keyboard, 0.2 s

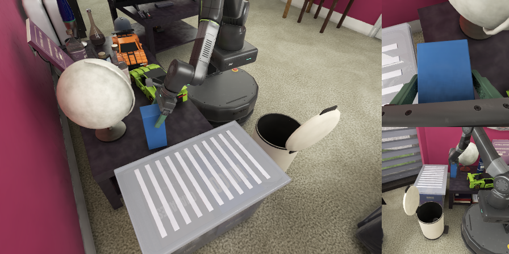R -139 621 634, -48 86 -16, -32 0 95, 89. Camera 1137, 1 73 68, 100 -2 0

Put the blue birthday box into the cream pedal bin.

> a2 r2 w1 i2 l5
